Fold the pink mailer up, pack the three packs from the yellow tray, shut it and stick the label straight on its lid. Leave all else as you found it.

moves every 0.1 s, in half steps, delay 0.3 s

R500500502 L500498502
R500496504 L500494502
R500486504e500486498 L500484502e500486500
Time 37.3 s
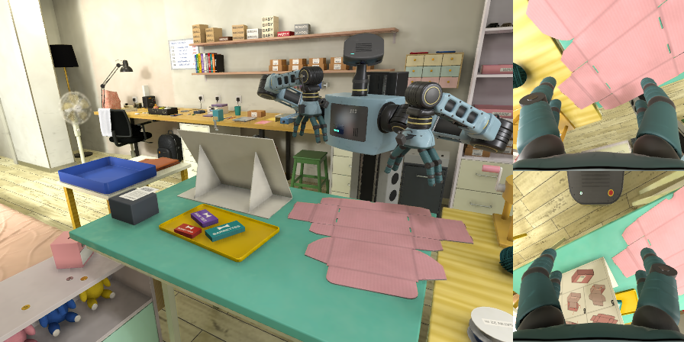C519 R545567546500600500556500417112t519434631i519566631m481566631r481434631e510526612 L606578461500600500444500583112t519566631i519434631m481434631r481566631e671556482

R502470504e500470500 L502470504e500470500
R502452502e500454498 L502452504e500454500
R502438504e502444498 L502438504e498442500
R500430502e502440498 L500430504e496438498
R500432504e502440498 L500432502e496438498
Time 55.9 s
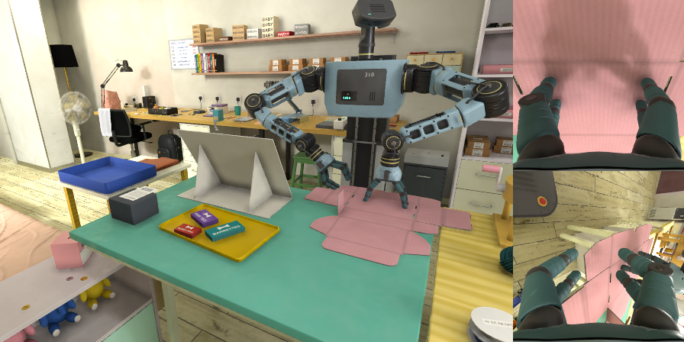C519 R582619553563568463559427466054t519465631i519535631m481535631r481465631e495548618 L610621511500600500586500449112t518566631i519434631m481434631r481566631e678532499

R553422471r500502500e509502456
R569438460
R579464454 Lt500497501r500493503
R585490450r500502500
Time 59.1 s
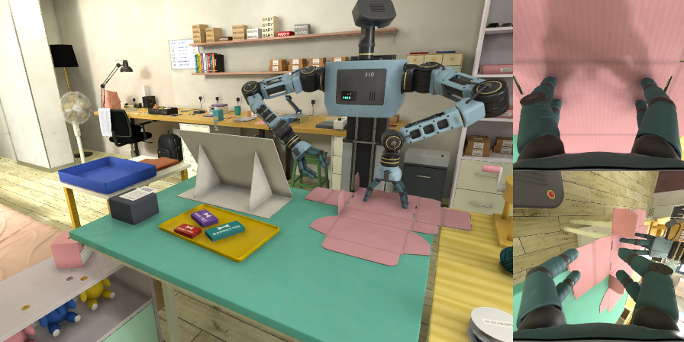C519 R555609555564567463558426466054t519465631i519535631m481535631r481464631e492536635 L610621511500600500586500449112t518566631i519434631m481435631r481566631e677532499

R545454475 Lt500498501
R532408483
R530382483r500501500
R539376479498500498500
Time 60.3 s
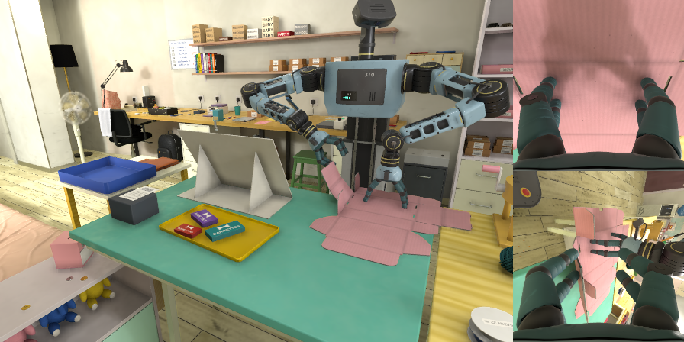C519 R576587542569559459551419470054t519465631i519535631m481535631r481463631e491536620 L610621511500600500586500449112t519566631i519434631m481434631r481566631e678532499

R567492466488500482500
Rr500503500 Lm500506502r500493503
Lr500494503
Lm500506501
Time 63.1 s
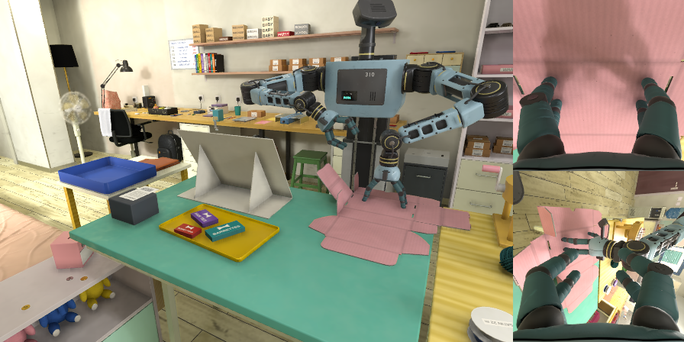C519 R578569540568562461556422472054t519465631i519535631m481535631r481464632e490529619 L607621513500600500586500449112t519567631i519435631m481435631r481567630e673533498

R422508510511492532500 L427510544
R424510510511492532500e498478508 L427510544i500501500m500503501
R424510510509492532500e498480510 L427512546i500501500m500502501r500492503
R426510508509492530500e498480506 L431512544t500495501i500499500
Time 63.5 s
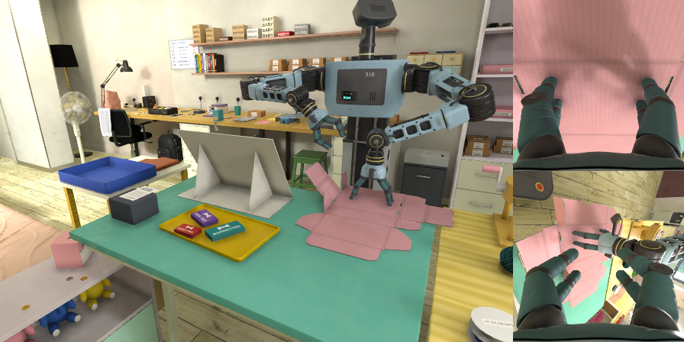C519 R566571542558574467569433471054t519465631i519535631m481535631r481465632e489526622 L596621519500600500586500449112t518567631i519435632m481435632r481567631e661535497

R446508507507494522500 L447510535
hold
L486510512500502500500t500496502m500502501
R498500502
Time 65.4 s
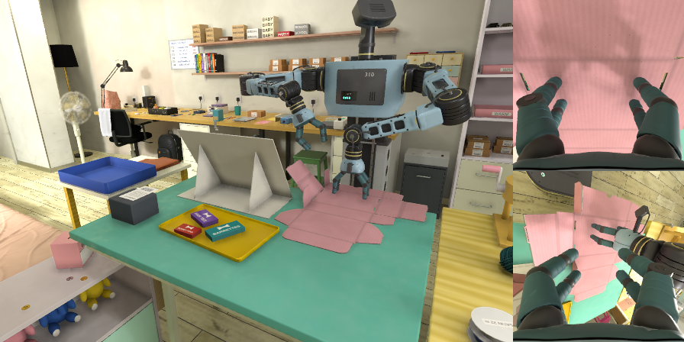C519 R551573543544586475582450471054t519465631i519535631m481535631r481465632e489523623 L583614526499600501586501449092t519553631i519445631m481446631r481554632e651535498

R601550447513488530500 L555470383521498539500t500489500i500512500m500512500r500488500e646482518
R610562441515488534500e555508311 L555480379523498541500t500495500i500510500m500505500r500490500e631488528
R604580445515488536500e573512320 L553488377523498541500t500496500i500505500m500505500r500496500e609492531
R591594452515488536500e589516336 L549492377523498541500t500499500i500501500m500501500
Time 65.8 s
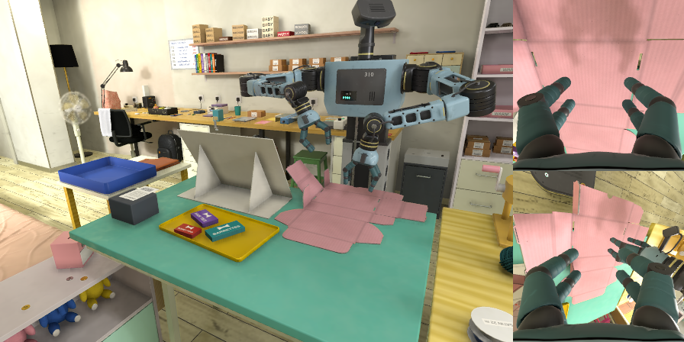C519 R559577539537591480587459472054t519465631i519535631m481535631r481465632e490524610 L589605512483598511584520450065t519539631i519458631m481459631r481542631e672530497

R579610462515488536500 L543498377521498541500t500489499i500515498m500517498r500485498
R569620466515486534500 L539504375521498541500t500499500i500501500m500501500r500499500
R561626468515486534500 L533512375521498541500i500501500m500500501r500500499
R557620470515488532500 L529514381519500539500i500495500r500505500
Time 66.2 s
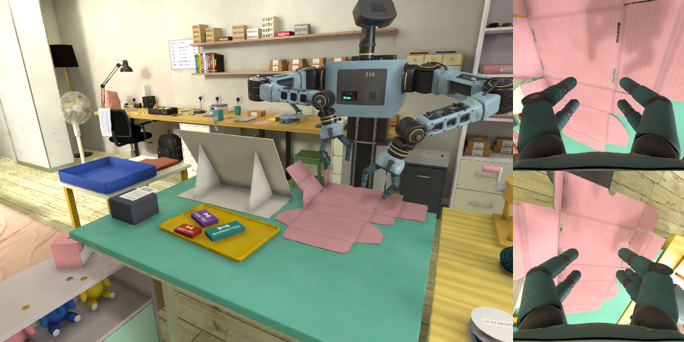C519 R573591531520598490595478476054t519465631i519535631m481535631r481465632e502526583 L596603494463590523578544455054t519534631i519464631m481465631r481535631e687530502

R541588479509492524500 L520510413513500530500m500497500
R524552491 L509506452508500518500i500499500
R508520500500498506500 L502500484
hold
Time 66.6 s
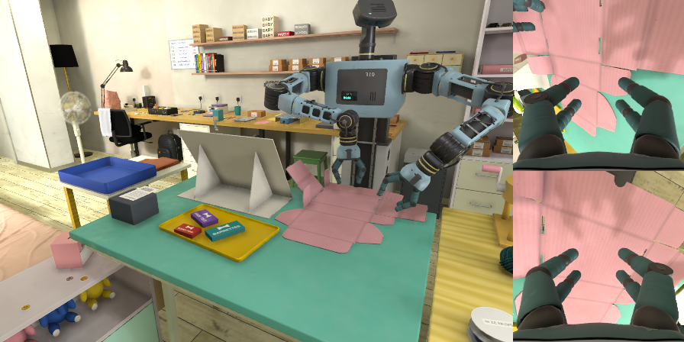C519 R581607527505600499598495481054t519465631i519535631m481535631r481465632e515532571 L601605477448579532568561461053t519535631i519465631m481465632r481535631e687533503

hold
hold
R500528500 L498520502
R500554500 L496538504
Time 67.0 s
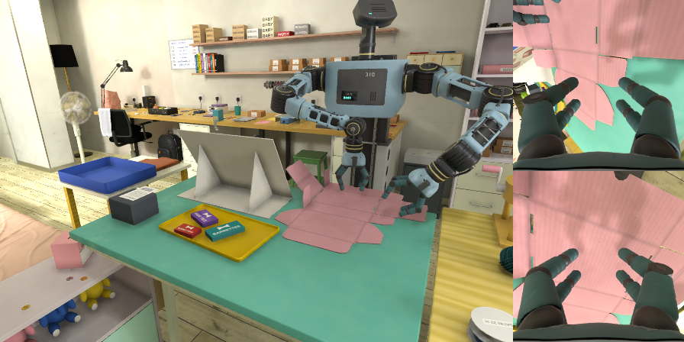C519 R583612526500600500598500482054t519465631i519535631m481535631r481465632e522534567 L601605473443575534565566462054t519535631i519465631m481464631r481535631e686536503

R500564502 L492554506
R500554504498500502500 L492556506
R502532506490500506500e510508496 L494542506
R502516506480500511500
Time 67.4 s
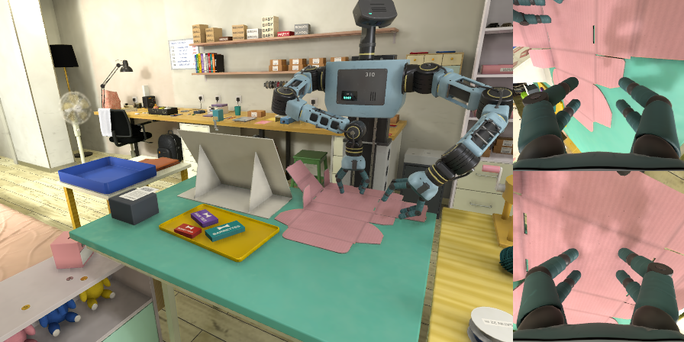C519 R583616526500600500598500482054t519465631i519535631m481535631r481465632e522536567 L601608473443575534565566462054t519535631i519465631m481464631r481535631e685537503

R502512508472500515500i500501500
R502512508470500517500m500501500 L498504502
R500512506478500513500 L486500508
R500512504486500508500r500500499 L472500515e486496494
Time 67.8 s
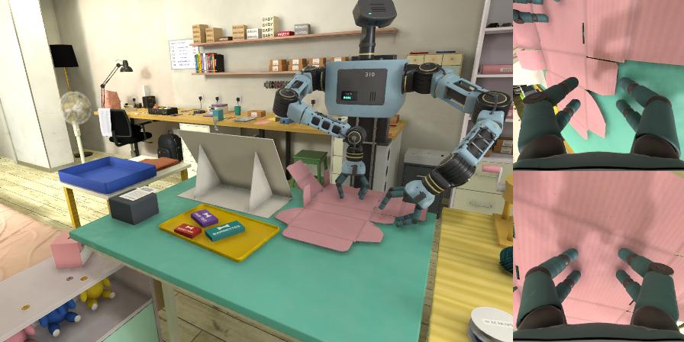C519 R583620526496600494598502482054t519465631i519535631m481535631r481465631e524538567 L600615474443575534565566462054t519535631i519465631m481464631r481535631e682541503

L461498521
R498512502498500500500i500502501 L455494525
R496512500510500494500m500502500 L453470529500500502500
R494512498520500487500 L447446533502500504500
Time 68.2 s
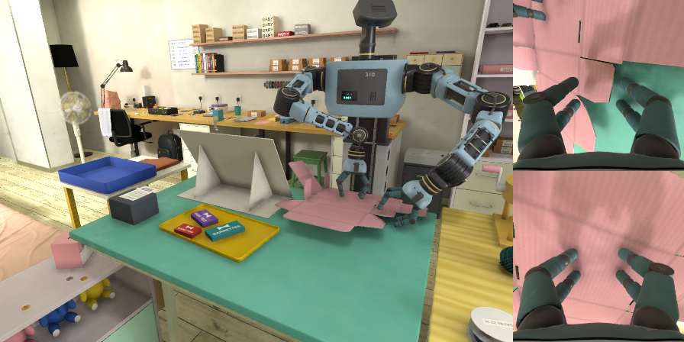C519 R583620526489598482598507481054t519464631i519534631m481534631r481464631e525537566 L597615475443575534565566462054t519535631i519465631m481464631r481535631e680541502

R494512496526500483500r500500501 L437436538504500506500
R494512496529500481500 L425444546506500508500
R494512498522500485500i500503501 L415472552508500510500
R496512500m500503501 L413502554508500512500e454520495
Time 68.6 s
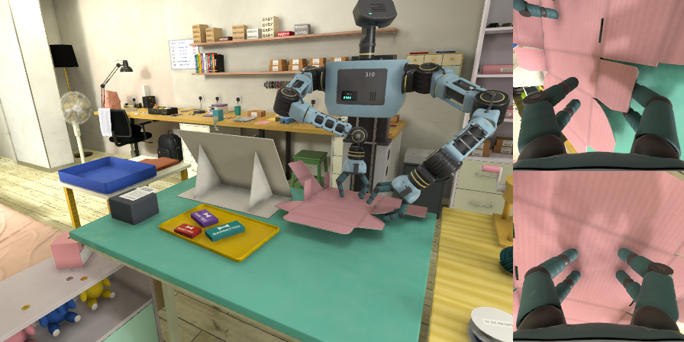C519 R583620526494599490598504482054t519464631i519534631m481535631r481464630e525537566 L590609480442574534564567463055t519536631i519465631m481464631r481535631e679539501

Rr500500501 L421538548506500510500t499498500
Rt500500501 L435562540504500508500r500498500
Ri500503500 L457556527r500499500
Rm500501500
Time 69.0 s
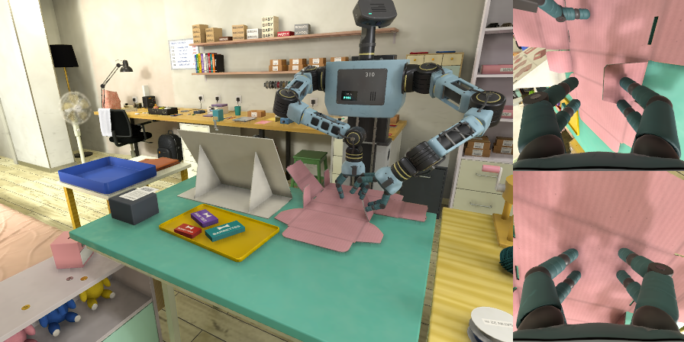C519 R583620526500600500598500482054t519465631i519535631m481536631r481465631e524538567 L578606486439570536561571465055t519536631i519465631m481464631r481536631e676540501

hold
Lt501503500
Rm500501500 Lt501504501r500504501
Lt501506501
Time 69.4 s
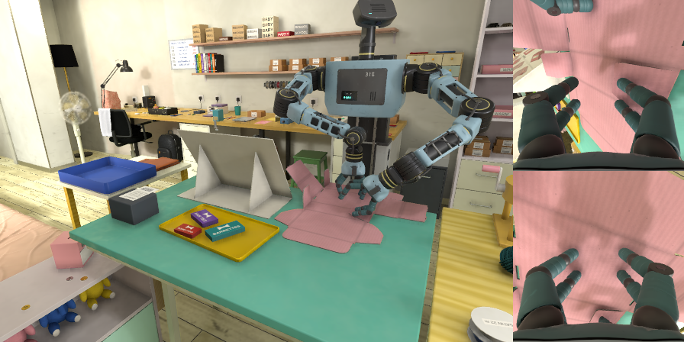C519 R583620526499600500598501482054t519465631i519535631m481536631r481465631e524538567 L572613490437568537559573465051t518532630i519465631m481464631r481532630e669545501

Lr500506502
Lt500507501r500507502
L496502506t500508501
L500466504t500508501r500508501
L510424500t500509501r500508501
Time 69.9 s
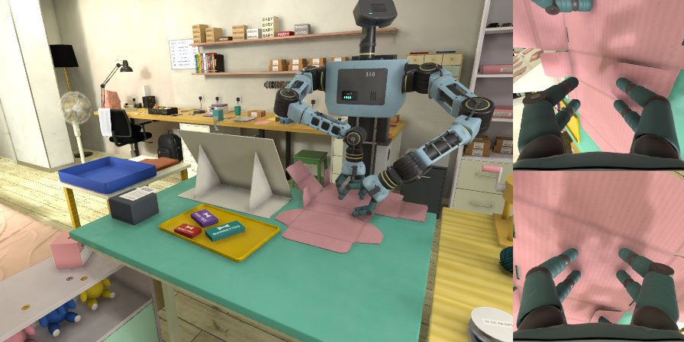C519 R583620526499600500598501482055t519465631i519535631m481535631r481465631e524538567 L572613490437569537559573465051t519532630i519465631m481464631r481532631e669545501

Rt500500499 L528388501r500507501e556444492
L554378503r500500499e576436498
Rt500499500r500499500 L584408518t500497500r500497499e596444513
L611444531t500495499r500496499e611454529
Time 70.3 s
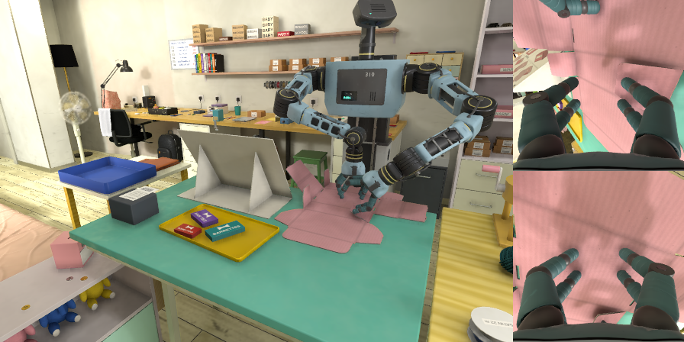C519 R583620526499600500598501482055t519465631i519536631m481536631r481465631e525538567 L573605490437568537559573465059t519540631i519465631m481464631r481539632e672541500

Ri500502501m500500501 L631478544t500495500
L639496552t500497500
Ri500502501m500499501 L638512560
L634522566
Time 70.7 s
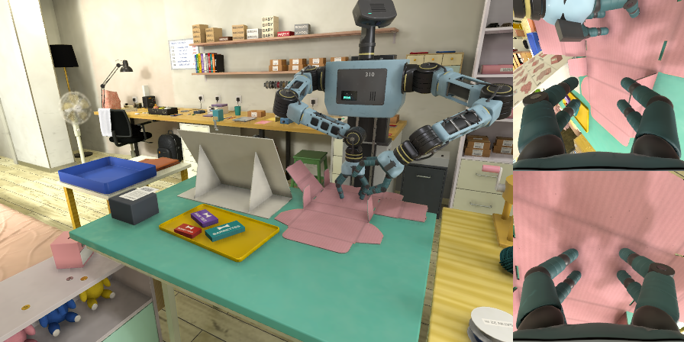C519 R583620526500600500598500482055t519465631i519536631m481536631r481465631e524538567 L587593493437568536559573465056t519537631i519465631m481464631r481536631e689533503

L628536574
L622544579
L616552585
L612558587
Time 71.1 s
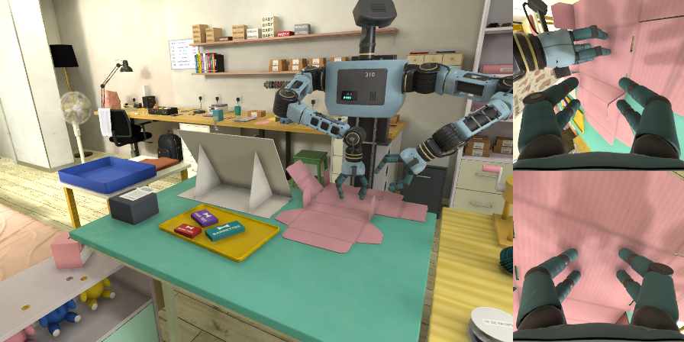C519 R583620526500600500598500482055t519464631i519535631m481535631r481465631e524538567 L608596502436568536559573465054t519535631i519465631m481464631r481536631e706528514

L602568587
Rm500499500 L588578582
L552590569
Rt500501501i500502500 L513594554
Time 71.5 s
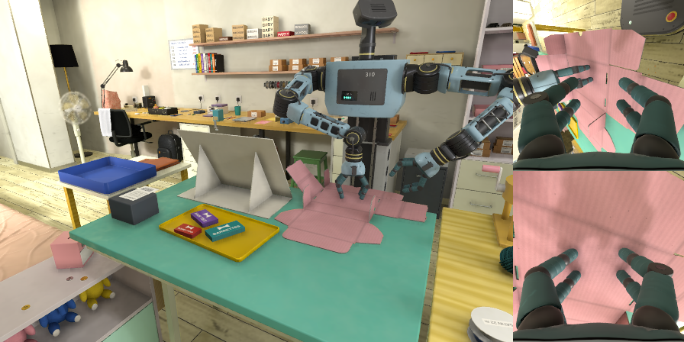C519 R583620526500600500598500482055t519464631i519535631m481535631r481465631e524538567 L625605515436568537558573465054t519535631i519465631m481464631r481536631e715523524

L473572545
Rr500500501 L449540543
L451488535
L461446525
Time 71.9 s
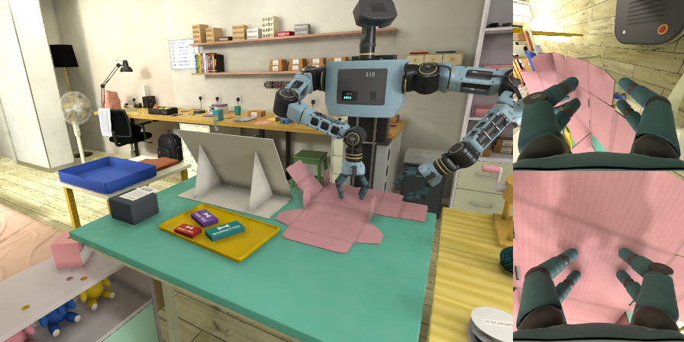C519 R583620526500600500598500482055t519464631i519535631m481535631r481465631e524538567 L630618525436568537558574466054t519535631i519465631m481464631r481536631e715526524

Rm500499500 L463420521
Rm500499499 L455416527r500499500
L439430536r500498500
L425450544
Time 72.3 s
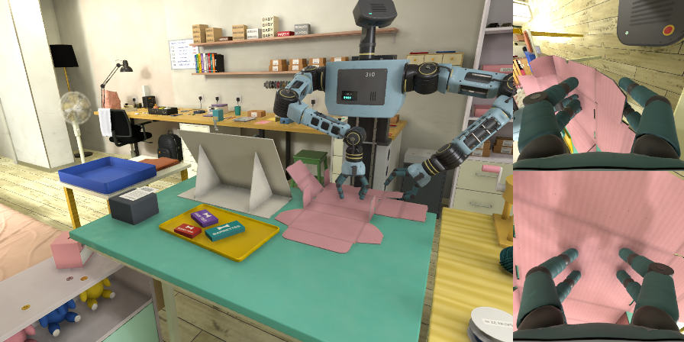C519 R583620526500600500598500482055t519465631i519536631m481536631r481465631e524538567 L624616529437568537559573466054t519535631i519465631m481464631r481537631e713528523

Rt500501500 L417478550r500498500
Rm500501500 L415504552r500498500e447546451
Rm500501501 L423534548e435554446
Ri500501500r500499500 L435554540r500498500
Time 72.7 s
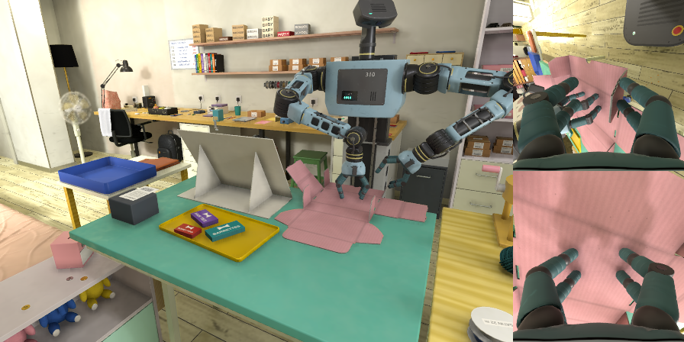C519 R583620526499600500598501482055t519465631i519536631m481534630r481465631e524538567 L614605535437569537559573465055t519536631i519465631m481464631r481536631e713527522

L457548527r500499500
L478524515t500499499r500501500
L496468504r500501500
L510416494
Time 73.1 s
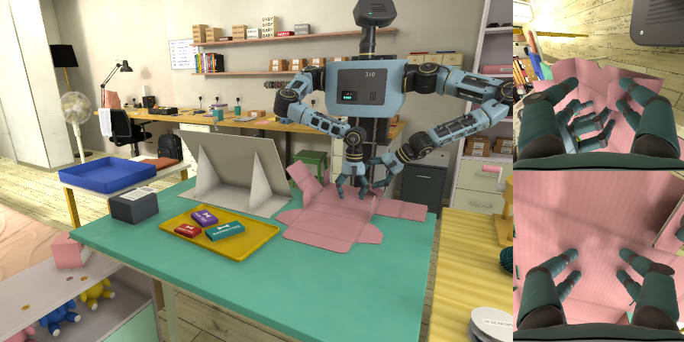C519 R583620526499600500598501482055t519465631i519536631m481535631r481465631e524538567 L604610541437568537559573465055t519536631i519465631m481464631r481535631e705534515

L533390481
Ri500500501 L557392466t500501500
L583426448t500501501
L606462435
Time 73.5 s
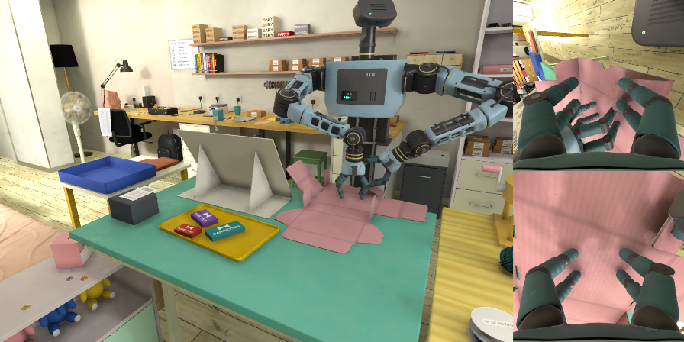C519 R583620526500600500598500482055t519465631i519536631m481535631r481465631e524538567 L604603540437568537559573466054t519535630i519465631m481464631r481535631e707532516

L616500427502494502500
L618530423502486502500
L610560427502472502500
L602584433500462500500
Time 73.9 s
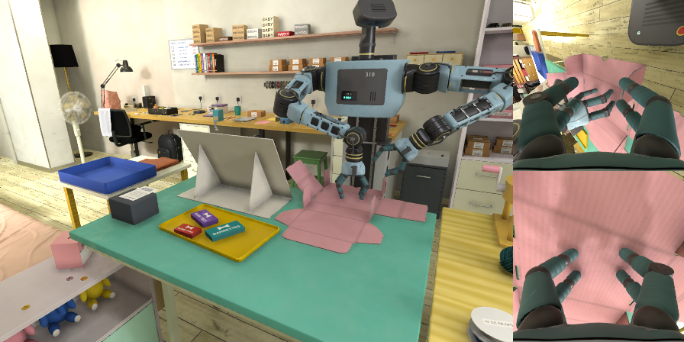C519 R583620526500600500598500482055t519465631i519536631m481535631r481465631e524538567 L618595532437569537559573466055t519536631i519465631m481464631r481535631e718521528

L586606442500456500500
Ri500499500 L569618448498454498500
L539610449498460496500
L509592446498468496500
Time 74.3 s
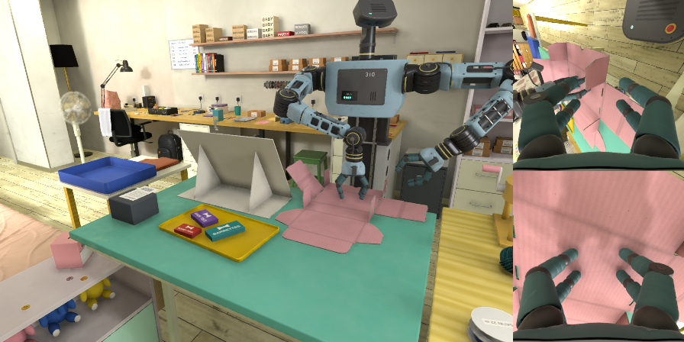C519 R583620526500600500598500482055t519465631i519536631m481535631r481465631e524538567 L634606521430567526563574477055t519536631i519465631m481464631r481535631e721517534

Rm500501500 L480558441498480496500
L462522439
L463462455498504498500
Ri500499500 L471410475498514500500
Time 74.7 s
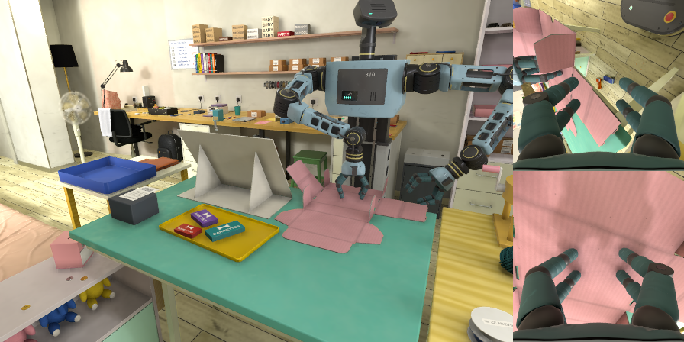C519 R583620526500600500598500482055t519464631i519536631m481535631r481465631e524538567 L638621512427567513566574489055t519536631i519465631m481464631r481535631e718523528

L472374497498524500500
L468362513500532500500e523472539
L453364527504536508500e513484524
L437372536508538516500r500499500e502496506
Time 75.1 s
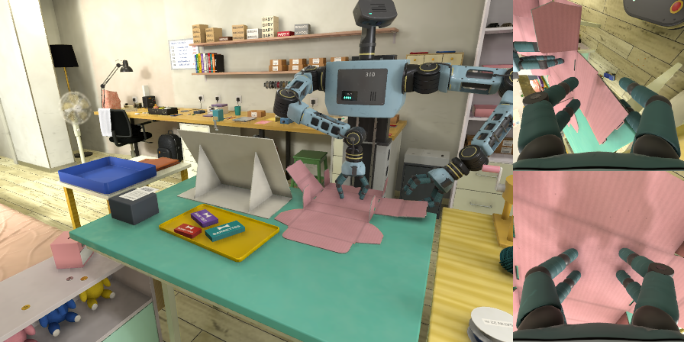C519 R583620526500600500598500482055t519464631i519536631m481535631r481465631e524538567 L632612506428567516566574486055t519536631i519465631m481464631r481536631e718522528

L419388548511536526500r500498500
L402404555515534534500r500497500
Rm500502500 L388428563517528536500r500496500
L386448563519520537500
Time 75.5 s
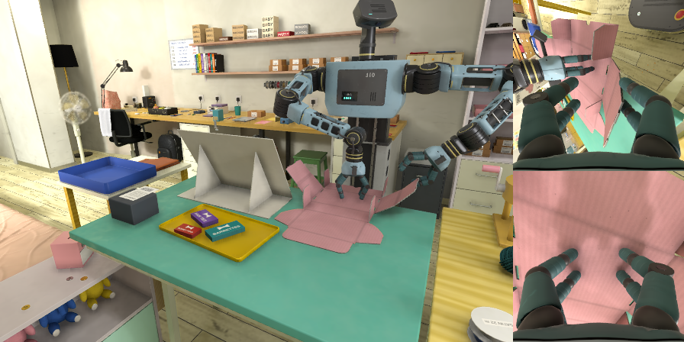C519 R583620526500600500598500482055t519464631i519536631m481535631r481465631e524539567 L624592511428563531558578476055t519536631i519465631m481464631r481538631e719520531

L413470550r500496500
L447484531510504516500
L478494515r500497500
Ri500498500 L492498508502500504500
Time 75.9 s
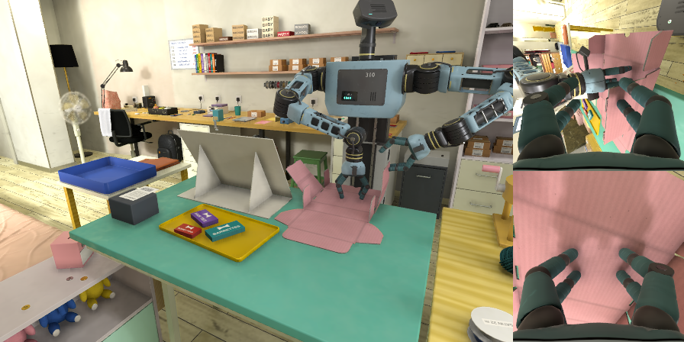C519 R583620526500600500598500482055t519464631i519536631m481535631r481465631e524539567 L609582519424548544542588477055t519536631i519465631m481464631r481536631e715523524

hold
L498500502
hold
Rt500502500 Lr500499500
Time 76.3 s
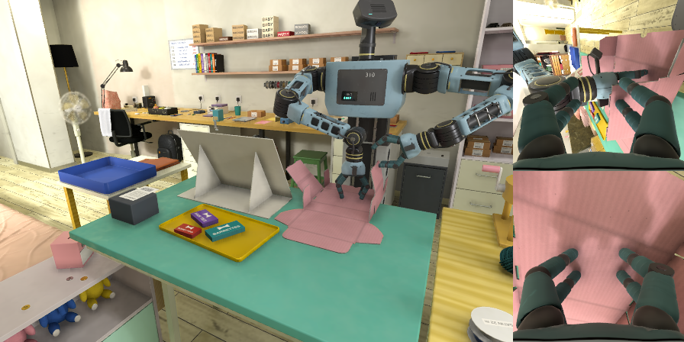C519 R583620526500600500598500482055t519464631i519536631m481535631r481465631e524539567 L605581522422543546537591479055t519536631i519465631m481464631r481534631e712524520

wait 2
Rr500499501 Lr500500499
Rm500501501 L496500500
hold
Lr500501500
L498500502
Ri500498500 Lr500501501
hold
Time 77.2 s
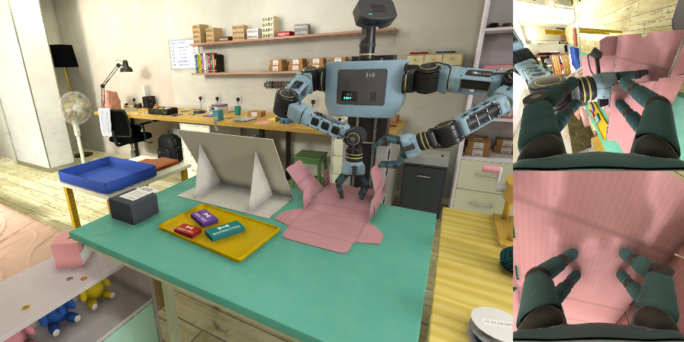C519 R583620526500600500598500482055t519465631i519536631m481535631r481465631e524538567 L605581522422543546537591479055t519536631i519465631m481464631r481534630e712524520

hold
L510482498498500496500t500495500i500505500m500505500r500495500
L522462495494500492500
L534444491492500488500t500495500i500505500m500505500
R498512502 L538442493492500486500t500495500i500505500m500505500r500495500
R490512492 L536458503492502484500t500495500i500505500m500505500r500495500
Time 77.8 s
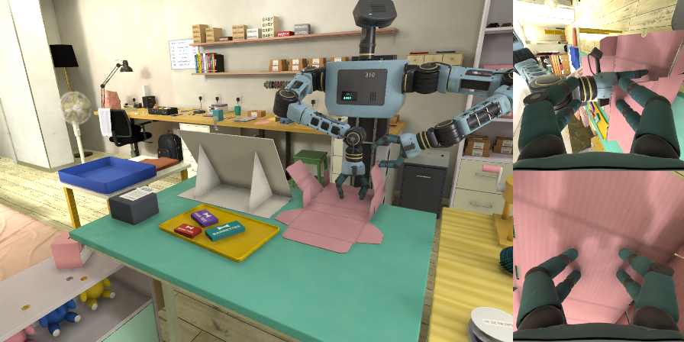C519 R583620526500600500598500482055t519465631i519535631m481535631r481465631e524538567 L606579522423544546538590478049t519532631i519468631m481467631r481533631e713523522

R484512482 L530480517492502484500t500494500i500505500m500505500r500495500
R477512469m500501500 L519508531494502484500t500494500i500505500m500505500r500495500
R473512465 L509532540498500486500t500494500i500505500m500505500r500495500
R471512463i500499501e508496494 L501548546500500488500t500494500i500505500m500505500r500495500
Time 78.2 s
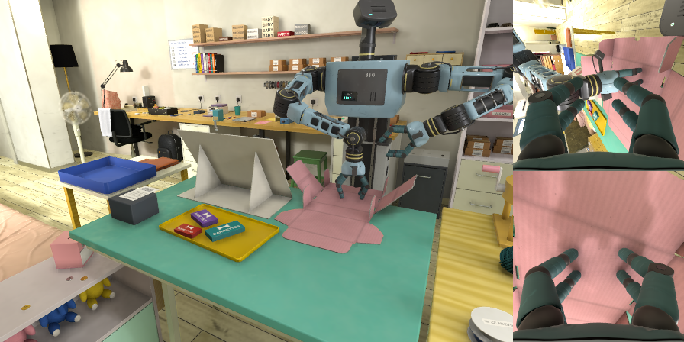C519 R582620525500600500598500482052t519466631i519534631m481536631r481465631e524539567 L612572521427552544545585474038t519527631i519473631m481472631r481528631e718520528

R473512465t500499501i500500501m500499500e506496496 L497554548500500488500t500494500i500505500m500505500r500495500
R479512473e506502498 L497556550498502488500t500494500i500505500m500505500r500495500
R484514484500500500500t500498501m500498500e506506498 L497556548498502488500t500494500i500505500m500505500r500495500
R492520496502500504500 L497558546498502490500t500494500i500505500m500505500r500495500
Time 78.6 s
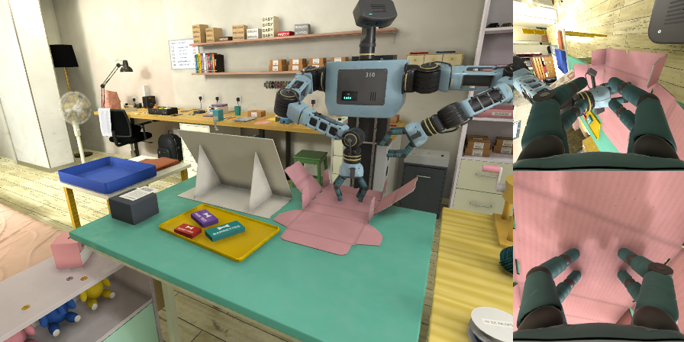C519 R579620520500600500598500482052t519467631i519534631m481537631r481465631e525538566 L613578528430557543551582473025t519519631i519478631m481478631r481522631e718520529

R498524504504500506500t500497500 L497560544498500490500t500494500i500505500m500505500r500495500
R502526510504500506500r500499500 L499564540500500492500i500505500m500505500r500495500
R504526514 L501566534500500492500i500505500m500505500r500495500
R504526516i500501501 L503570526i500505500m500505500r500495500
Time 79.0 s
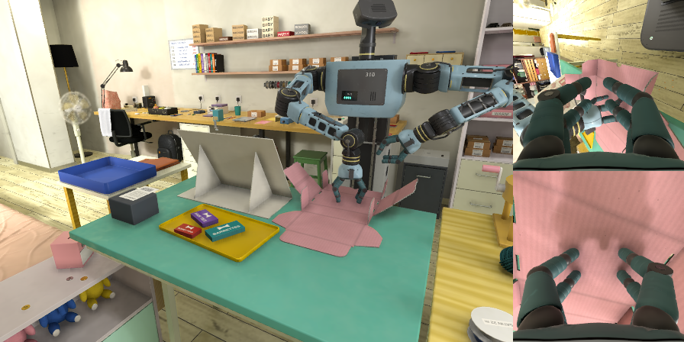C519 R578620517499600501598501482053t519466632i519534631m481536631r481464632e526538565 L613587535434562543555579472012t519512631i519484631m481483631r481516631e717522526

Rt500501500i500502501r500501500 L503568522t500498499i500502499m500502499r500498499
Ri500503501 L504550514t500494497i500507497m500507497r500492497
Rr500502500 L504528510t500501500i500501500m500502500r500498500
Rt500502500i500504502 Lt500502501
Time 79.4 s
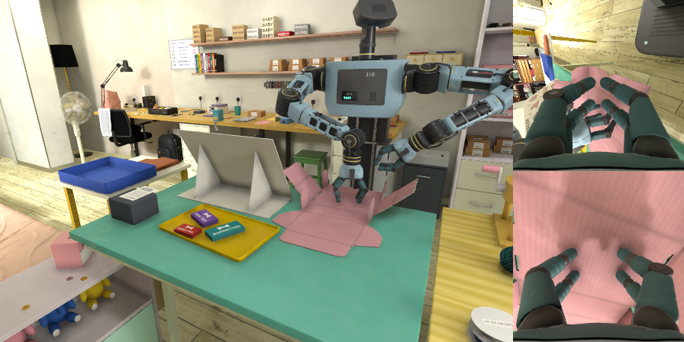C519 R578620517499600501598501481054t519463631i519533630m481534630r481463631e526538565 L613598539436563544558577473004t519509631i519489631m481489631r481511631e714525523

Rm500502502r500503500
Ri500505502
Rt500503500r500503500
Ri500506502r500503500 L498502502
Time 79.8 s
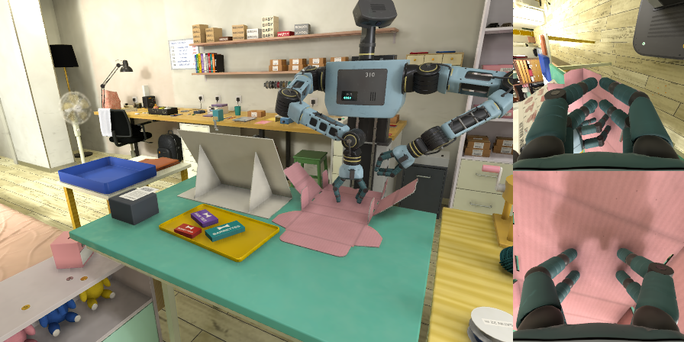C519 R578620518499600501598501481054t518463631i519533630m481534630r481463631e526538565 L614601540436564543558577472002t519509631i519491630m481491630r481509631e713526522

Rr500503500 L498518502
Ri500506502m500502502 L496530502
Ri500507502r500503500 L492522494
L488504486
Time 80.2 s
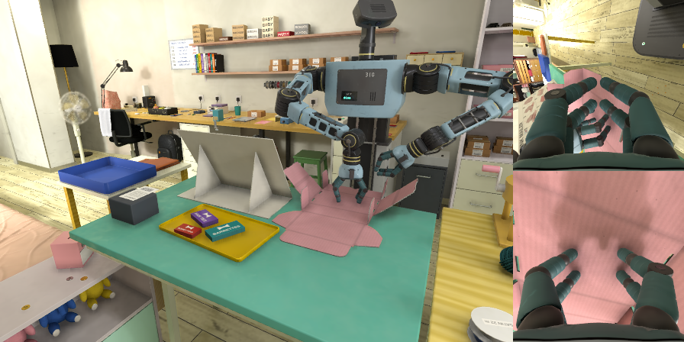C519 R578620518499600500598501481053t518464631i519533631m481535631r481464631e526538566 L614602541436564543558577472003t519509631i519490631m481490631r481509631e713526522

L483488476498498500500
Rt500502499i500507501 L477482469r500503501
Rm500503501 L471480461r500504501
Rt500500499 L469482455r500505502
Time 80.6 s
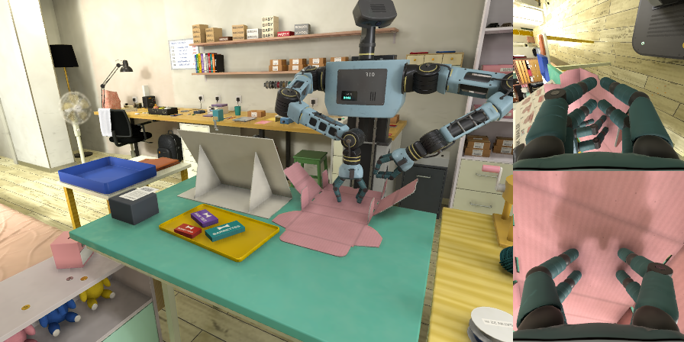C519 R579620518500600500598501481054t518466631i519535631m481535631r481466631e526538566 L613604540436564543558576472003t519510631i519490631m481490631r481506630e712528520

Rt500498500r500500499 L461486447r500506502
Rt500498501r500499500 L456492437r500507503
L452502431r500509503
L450512429r500511504
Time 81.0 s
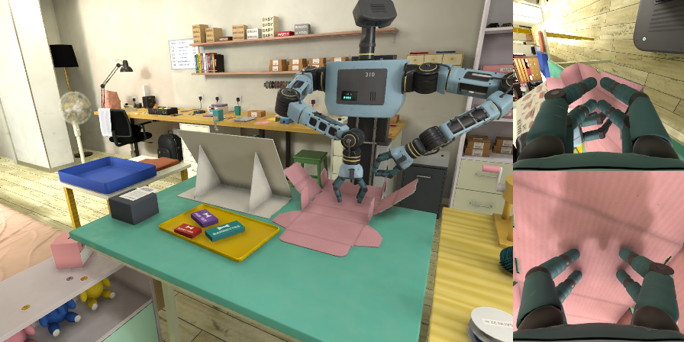C519 R579620518500600500598500481054t518466630i519536631m481535631r481467631e526538566 L609600534436565542559576472003t519510631i519490631m481490631r481505629e710528518

Rt500499500r500498500 L452524429r500513504
L456532437r500515505
L467528455r500517505
Rr500498500 L481514475r500518505
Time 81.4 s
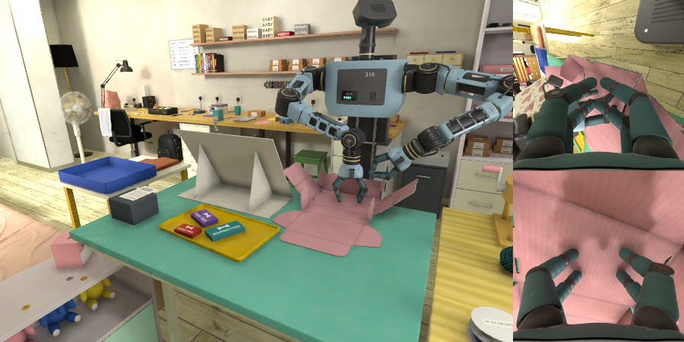C519 R579620518500600500598500481054t518465631i519536631m481535631r481466631e526538566 L602600523436565541559576471003t519510631i519490631m481489631r481502629e704531513

R496526504504498508500r500498501 L490472488t500501500r500518505
R494526502t500498501i500504502 L488434484500500504500r500516504e510474500
R494526500m500503502r500497501 L471424453494500506500e494476490
R492526498 L452440417490500510500r500500499e469486475
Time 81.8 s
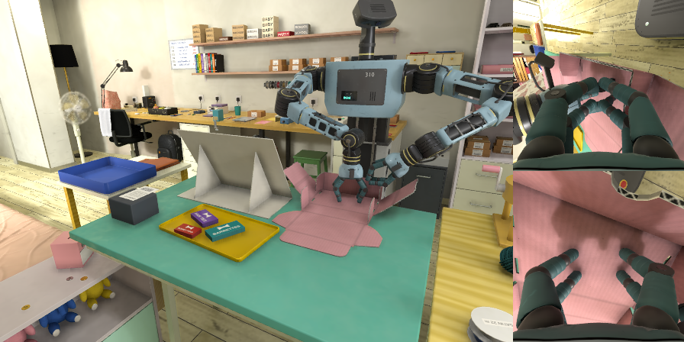C519 R579620518500600500598500481054t518465631i519536631m481535631r481466631e526538566 L598602517437565542559576471003t519509631i519490631m481490631r481511632e700533510

R490526496i500504501 L435464386486500510500r500491497
R488526492 L428480370484498512500r500489497
R488526490i500503501 L424486364484498512500
R488526488 L424492362484498512500
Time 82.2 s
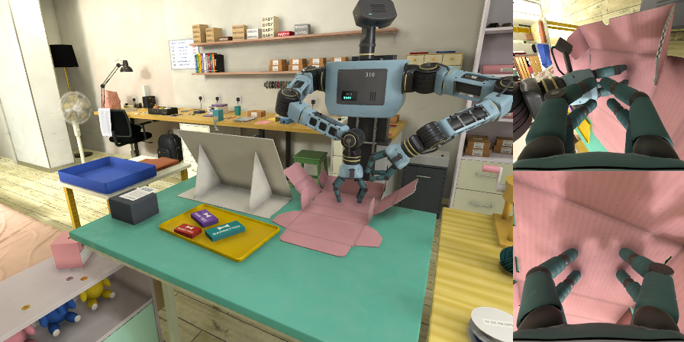C519 R578620518500600501598501482056t519464632i519536632m481535631r481465631e526538566 L593592508434564539556577468003t519510631i519490631m481490631r481518633e697530508

R490526492i500500501 L424502362484498510500e407522465
Rt500504499i500495500m500494500r500506499 L426516368484498510500e401526471
Rt500510498i500484498m500484498r500516497 L431548382486498508500r500499500e393536479
Rt500516497i500474495m500475495r500525495 L443576400488498506500
